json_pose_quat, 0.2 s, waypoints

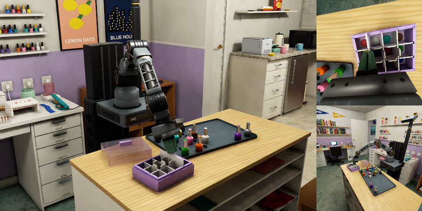R 656 -212 99, 43 2 -90, 4 -100 0, 2. Base. Camera 1461 -971 622, -72 62 -30, 65 76 0
{"arm": {"position": [0.656, -0.212, 0.099], "rotation": [0.004, -0.976, -0.019, -0.218], "gripper": 0.002}, "base": [0.000, 0.000, 0.000]}

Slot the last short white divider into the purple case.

{"arm": {"position": [0.656, -0.212, 0.094], "rotation": [0.005, -0.976, -0.018, -0.219], "gripper": 0.000}}
